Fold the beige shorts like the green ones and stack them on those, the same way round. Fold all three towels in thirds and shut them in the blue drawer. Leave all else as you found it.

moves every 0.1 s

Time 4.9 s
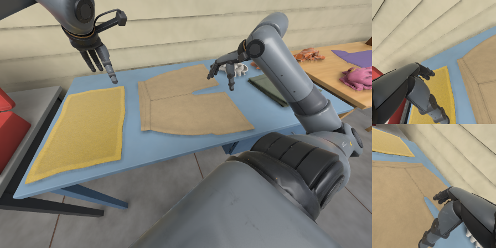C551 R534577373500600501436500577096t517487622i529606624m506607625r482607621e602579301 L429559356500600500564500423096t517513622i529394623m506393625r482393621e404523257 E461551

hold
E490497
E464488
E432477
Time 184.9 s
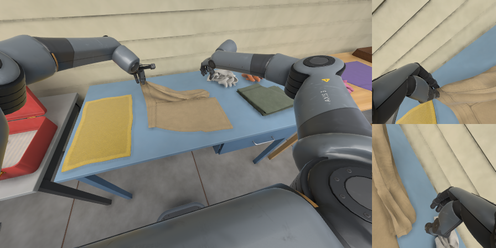C552 R530608433514597519441493580037t517520623i526573624m506574624r485577621e576548325 L436601406496598517526517405000t517459624i524443626m506442625r487451621e417531295 E486552

R498523500495513505500m500502501
R498524500496513505500t500499500
R498522500496513506500
R498522500496513506500
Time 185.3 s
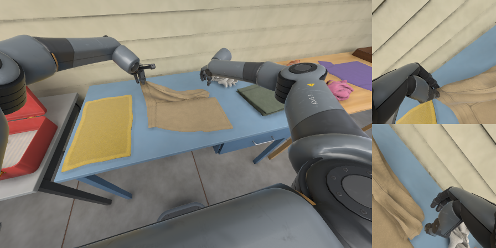C552 R529618433509599510458495591042t517518624i526576625m506577625r485577621e572553327 L436601406496598517526517405000t517459624i524443626m506442625r487451621e417531295 E486552

R498521500496513505500e489507503
R497521500496513505500
R498518500496512505500
R499515500497509504500
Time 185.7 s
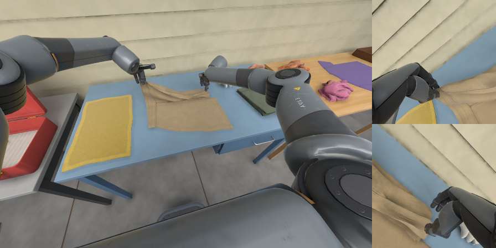C552 R528628433502600502477499597042t517517624i526576625m506577625r485577621e567557328 L436602406496598517526517405000t517459624i524443626m506442626r487451621e417531295 E486552

R499509500498506502500
R500504500
hold
hold
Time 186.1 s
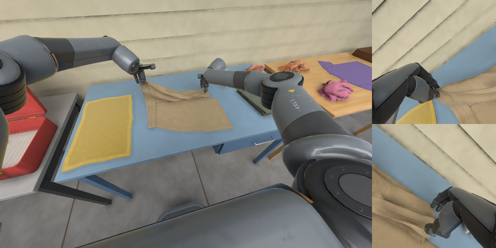C552 R527631433500600500482500598042t517517624i526576625m506577625r485577621e566559328 L436602406496598517526517405000t517459624i524443626m506442626r487451621e417531295 E486552

hold
R499503500500498500500
R499508501500496500500
R499514501500493500500
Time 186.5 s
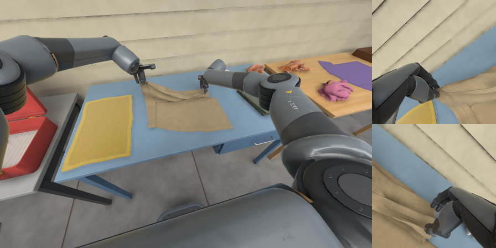C552 R527633433500600500478500598042t517517624i526576625m506577625r485577621e564560328 L436602406496598517526517405000t517459624i524443626m506442626r487451621e417531295 E486552

R499517501501491500500
R499515501501492500500
R499511501500494500500
hold
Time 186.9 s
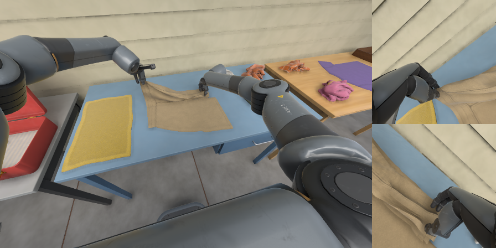C552 R527639434500600500468500595042t517517624i526576625m506577625r485577621e560565328 L436602406496598517526517405000t517459624i524443626m506442626r487451621e417531295 E486552

R499502499500499500500
hold
hold
hold
Rt500503500i500496500m500497500r500497500
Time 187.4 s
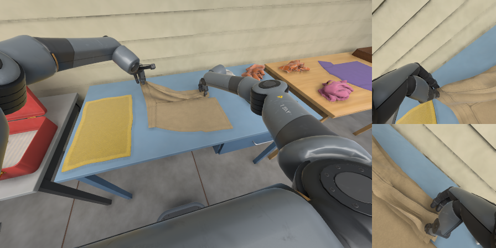C552 R526639433500600500467500594042t517517624i526576625m506577625r485577621e560565328 L436602406496598517526517405000t517459624i524443626m506442626r487451621e417531295 E486552

Rt500505500i499494500m500494500r500494500
Rt500505500
Rt500505500i499494500m500494500r501494500
Rt500504500i499494500m500494500r501494500
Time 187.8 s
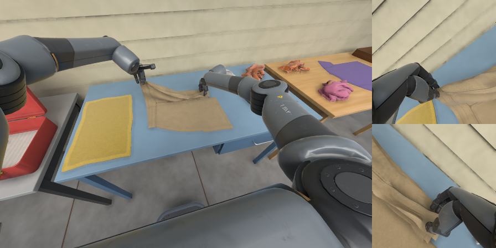C552 R527639433500600500467500594032t517522624i526570625m506570625r485571621e560565328 L436602406496598517526517405000t517459624i524443626m506442626r487451621e417531295 E486552

Rt500504500i499494500m500494500r501494500
Rt500505500i499493500m500494500r501494500
Rt500505500i499493500m500494500r501494500
Rt500505500i499493500m500494500r501494500
